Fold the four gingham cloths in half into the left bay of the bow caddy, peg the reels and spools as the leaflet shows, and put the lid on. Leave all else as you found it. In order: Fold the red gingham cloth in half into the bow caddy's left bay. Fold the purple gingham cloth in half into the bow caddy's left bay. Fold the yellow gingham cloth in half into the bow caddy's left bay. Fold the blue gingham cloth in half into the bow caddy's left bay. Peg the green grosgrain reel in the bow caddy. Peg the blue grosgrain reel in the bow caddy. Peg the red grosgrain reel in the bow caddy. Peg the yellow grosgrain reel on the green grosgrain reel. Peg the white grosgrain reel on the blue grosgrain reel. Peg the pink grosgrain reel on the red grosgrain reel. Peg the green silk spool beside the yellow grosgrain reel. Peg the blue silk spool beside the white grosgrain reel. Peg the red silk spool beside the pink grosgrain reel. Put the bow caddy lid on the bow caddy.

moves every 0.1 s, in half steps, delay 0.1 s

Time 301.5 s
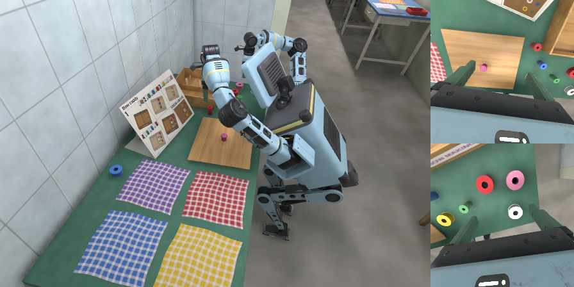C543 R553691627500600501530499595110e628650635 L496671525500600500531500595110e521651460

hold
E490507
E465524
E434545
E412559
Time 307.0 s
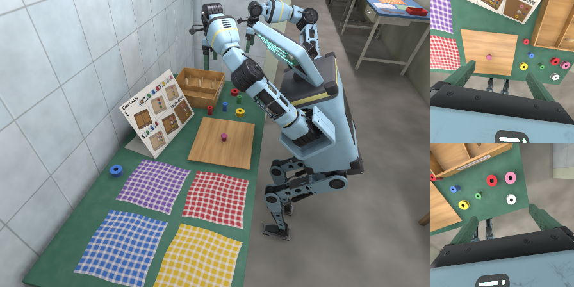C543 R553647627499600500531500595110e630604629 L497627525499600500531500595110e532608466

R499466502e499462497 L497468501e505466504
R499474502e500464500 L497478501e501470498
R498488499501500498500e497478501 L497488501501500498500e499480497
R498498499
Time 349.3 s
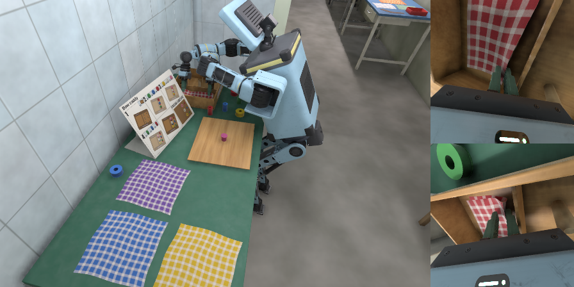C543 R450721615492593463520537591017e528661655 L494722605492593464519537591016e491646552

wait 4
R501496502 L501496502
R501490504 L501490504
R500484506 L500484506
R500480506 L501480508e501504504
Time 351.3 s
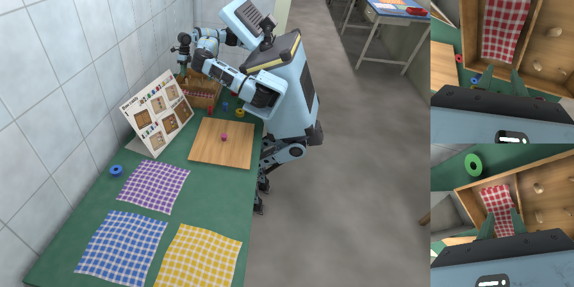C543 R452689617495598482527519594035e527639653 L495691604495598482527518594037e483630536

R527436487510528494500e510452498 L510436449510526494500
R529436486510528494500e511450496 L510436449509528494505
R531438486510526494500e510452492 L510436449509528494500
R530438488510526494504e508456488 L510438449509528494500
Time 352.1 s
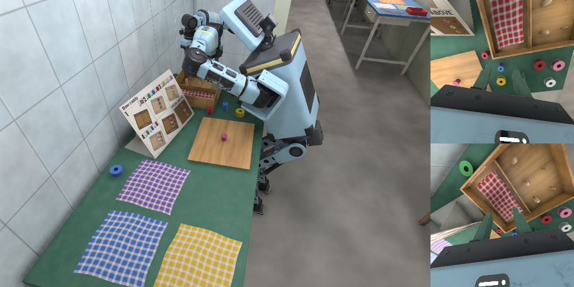C543 R464663611499600499563502578044e531620650 L500664583499600499563502578045e478621509

R507484497 L501484487
R502496499500502500500 L500496496500502500500
hold
hold
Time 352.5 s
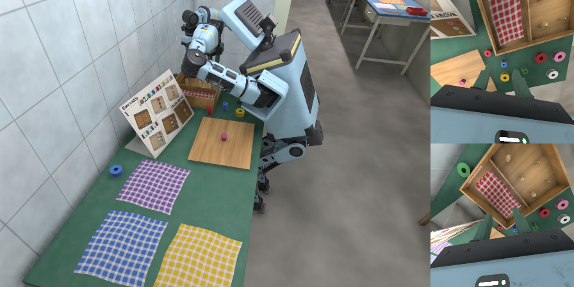C543 R466659611500600500566500575044e532619649 L500661580500600500567500575045e478621507

hold
B499502502
B498507504
B496512507
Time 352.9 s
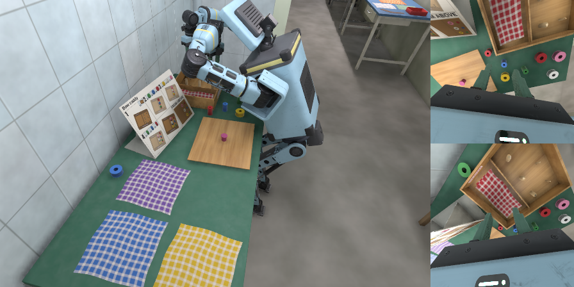C543 R466660609500600500566500575044e531619647 L500661579500600500566500575045e478621505

B495517510
B494521513
B493525515
B491528517
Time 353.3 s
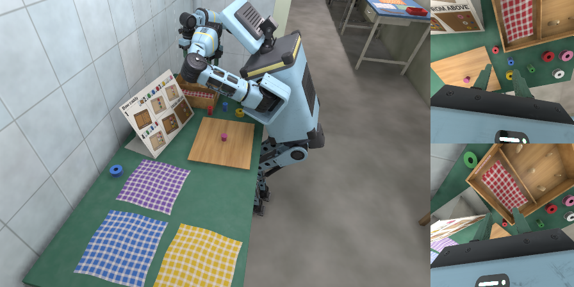C543 R463660595500600500563500578044e527619636 L498661566500600500563500578045e479621492

B491531518
B490533520
B489535521
B489536522
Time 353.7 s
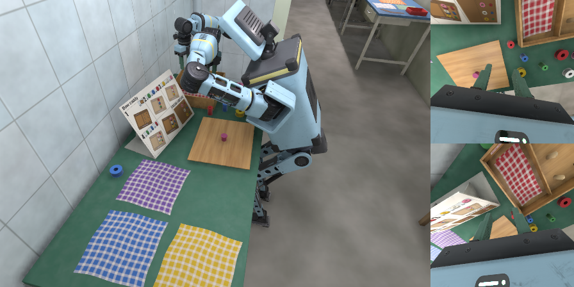C543 R459660572500600500558500581044e521619616 L496661545500600500558500581045e482621470

B489536522
B489536522
B489535521
B490534521
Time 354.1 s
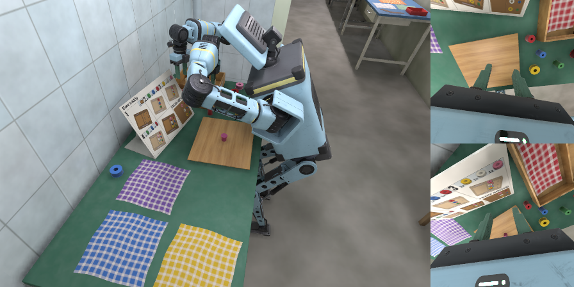C543 R457660546500600500553500585044e516619595 L496661521500600500553500585045e486621446

B491531519
B492529517
B492525515
B493521513
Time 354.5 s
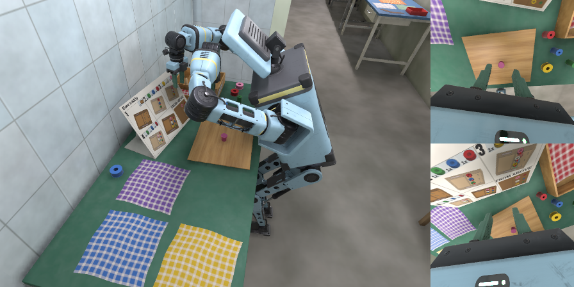C543 R456660525500600500548500588044e512619577 L497661503500600500548500588045e491621426

B495517511
B497513508
B498509505
hold
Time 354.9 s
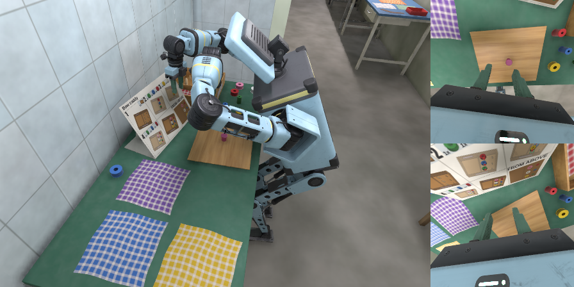C543 R456660515500600500546500589044e511619568 L497661494500600500546500589045e494621417

B501503503
B503507506
B506513511
L497500494 B509519515
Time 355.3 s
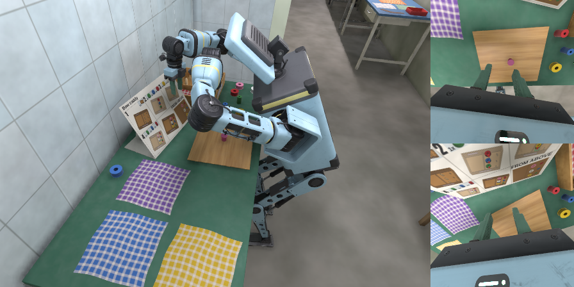C543 R455659510500600500544501590044e508619564 L496661490500600500544500590045e493621413

B512525519
B514529523
B515532525
B515534527
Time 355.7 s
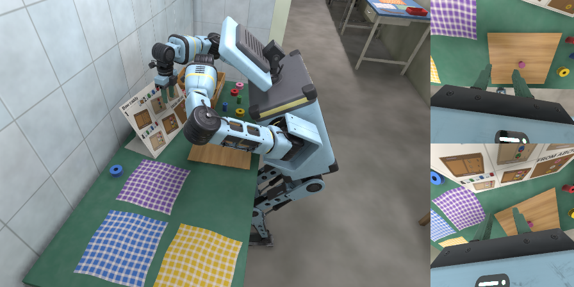C543 R446660489500600500538500593044e496619547 L489661471500600500538500592045e492621395

B516535528
B517535529
B516535529
B515534527
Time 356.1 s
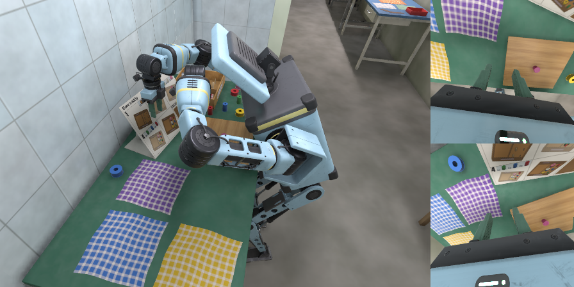C543 R438660461500600500530500596044e482619523 L482661447500600500530500595045e491621371

B515531525
B513528522
B511523519
B509518515
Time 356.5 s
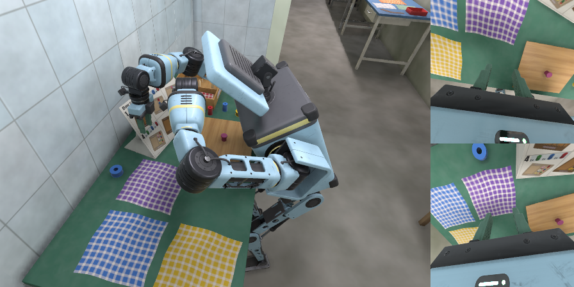C543 R433660438500600500523500597044e473619503 L478661427500600501523500597045e493621352

B506513511
B503508506
hold
hold
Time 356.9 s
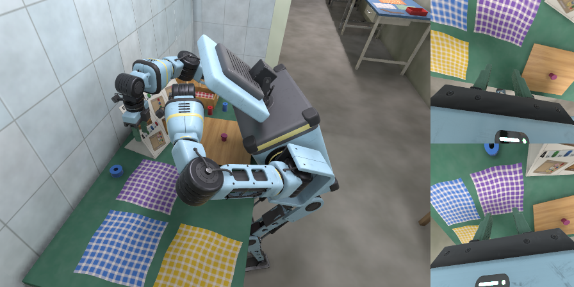C543 R432660431500600500521500598044e471619497 L477661421500600500521500598045e493621347

hold
hold
hold
hold
